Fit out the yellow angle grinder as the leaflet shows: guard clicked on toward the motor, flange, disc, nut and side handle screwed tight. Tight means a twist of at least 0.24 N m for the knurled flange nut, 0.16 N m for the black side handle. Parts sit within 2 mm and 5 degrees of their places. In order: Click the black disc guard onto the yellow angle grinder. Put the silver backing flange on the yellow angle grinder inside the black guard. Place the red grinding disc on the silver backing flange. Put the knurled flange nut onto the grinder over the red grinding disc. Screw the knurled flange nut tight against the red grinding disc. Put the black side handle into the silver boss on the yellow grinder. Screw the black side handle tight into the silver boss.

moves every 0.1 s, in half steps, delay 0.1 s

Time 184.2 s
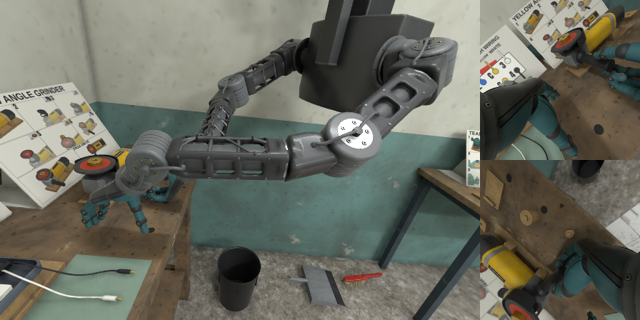C524 R437592391401512501512597520033t515523625i524571625m506571625r490540566e497532463 L440594352500600500598500478096t515512623i521394624m504394625r487393622e552535352

hold
R501502499499502501500t500505500i500496500m500495500
R499502499
R499502499t500505500i500495500m500495500
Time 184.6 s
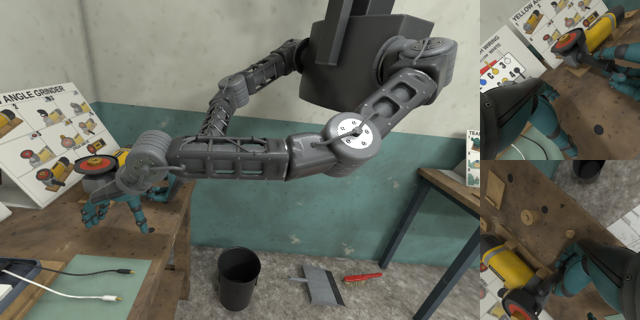C524 R437592391401512502512597521031t515524625i524570625m506570625r490540566e497532463 L440594352500600500598500478096t515512623i521394624m504394625r487393622e552535352

R499500499497500500500t500501500i500495500m500495500
Ri500496500m500495500
R499502501i500495500m500495500
Ri500495500m500501500
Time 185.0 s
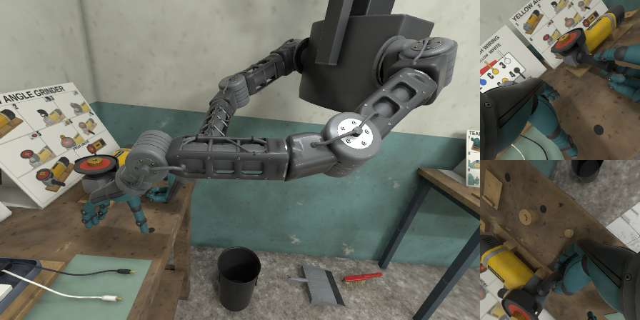C524 R437592391401512502512597519023t515526625i524564625m506564625r490540566e497532463 L440594352500600500598500478096t515512623i521394624m504394625r487393622e552535352

R499500501494500500500i500495500
R500498500473502500500t501517496i499495498m500493497r500500499
R500500500449506501500t502528491i498489496m499486495r500500497
R500502500419510501500t503526491
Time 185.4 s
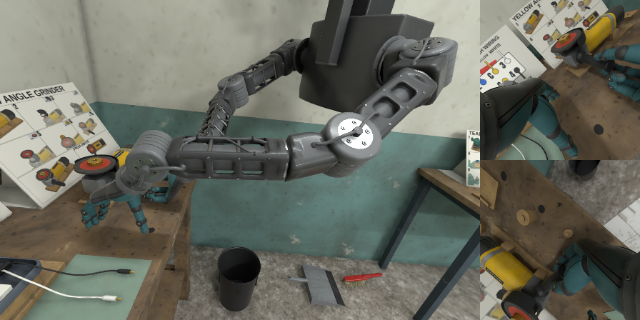C524 R437592391401512502512599512021t515527625i524561626m506563625r490540566e495532465 L440594352500600500598500478096t515512623i521394624m504394625r487393622e552535352

R501502501398512502500t504528490i497487495m499486494r500500497
R501502501387512502500t504532487i497486494m500485493r500500497
R501502499385512500500t505535485i497484493m500483492r500500497
R501502499388512500500t506538482i497482492m499482491r500500497
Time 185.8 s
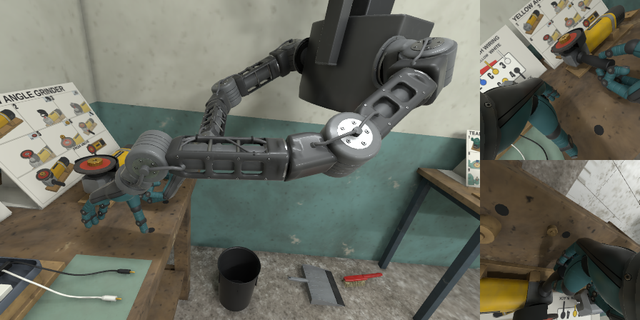C524 R437593391401511502509586449018t514528624i524561625m506562625r490540562e489538484 L440594352500600500598500478096t515512623i521394624m504394625r487393622e552535352

R501500499392512502500r500501497
R501502501398512502500
R501502501405512504500r500501498
R500502503409512502500e548546502
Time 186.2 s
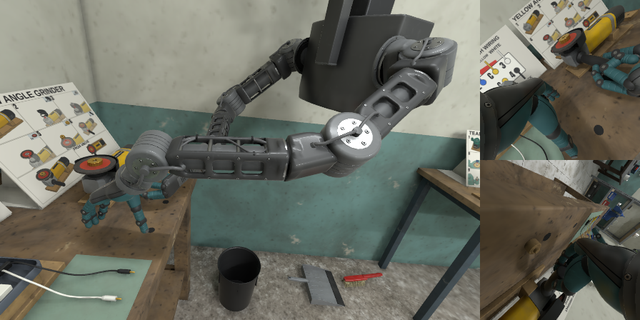C524 R437593390401512502502528404017t515529624i525560625m505561624r490541558e496551497 L440594352500600500598500478096t515512623i521394624m504394625r487393622e552535352

R501502504412512502500
R500502506411512501500r500501499
R500504506407514502500
R501504507401514502500
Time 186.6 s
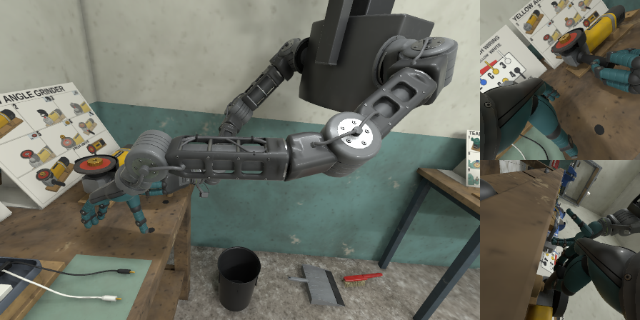C524 R437592390401512501495466406017t515529624i525560625m504561624r490542557e504559495 L440594352500600500598500478096t515512623i521394624m504394625r487393622e552535352

R501504507402514501500
R503506506415512500500e545482387
R503504506436512499500
R501504507466508499500
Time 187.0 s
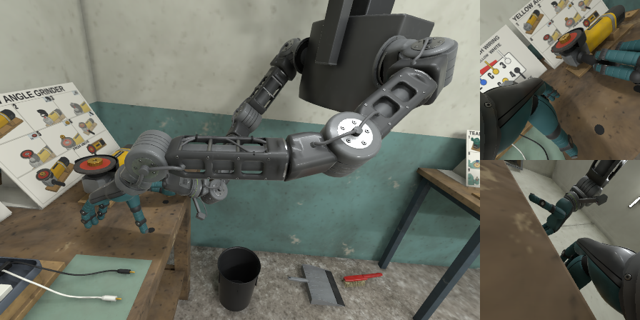C524 R437592390401511500490416447017t514529624i525560625m504562624r490542556e513559477 L440594352500600500598500478096t515512623i521394624m504394625r487393622e552535352

hold
R503504509
hold
hold
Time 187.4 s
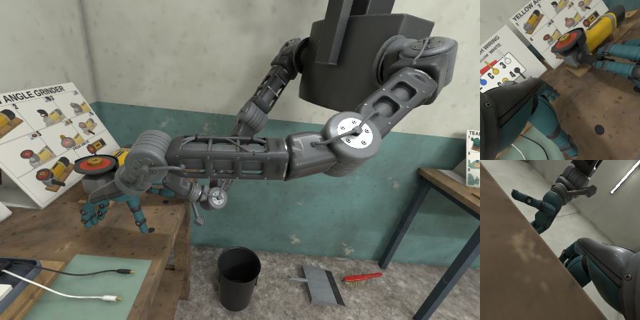C524 R437592390401511500490409460017t515528625i525560624m504561624r490542556e516556469 L440594352500600500598500478096t515512623i521394624m504394625r487393622e552535352

R501506504503504497500t503532487i496486494m501486494
R500506503509502497500t501513496i498494498m501495498
R500508503527500497500t500499500i500501500m500501500e469504543
R501508504554496496500t500497500i501502500m499503500
